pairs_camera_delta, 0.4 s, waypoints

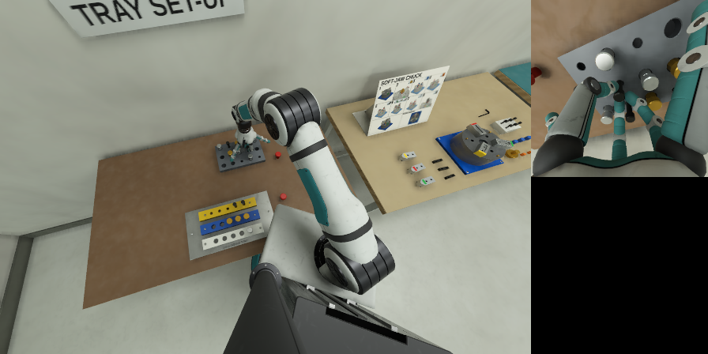R -97 -164 963, 0 41 91, -51 -78 35, 16, tips 0 -16 147, 112 -37 129, 9 13 147, -10 14 147, -111 -36 131. Base. Head 18 66. Camera 875, 0 -41 -91

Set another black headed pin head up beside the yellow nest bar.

position x=-1 y=-8 z=-24 grip=-16 thumb thumb_x=+0 thumb_y=+14 thumb_z=-8 index index_x=-8 index_y=+3 index_z=+7 middle middle_x=-8 middle_y=-11 middle_z=-8 ring ring_x=+8 ring_y=-11 ring_z=-8 little little_x=+6 little_y=+2 little_z=+5 | base forward=+0 left=+0 turn_left=+0.0
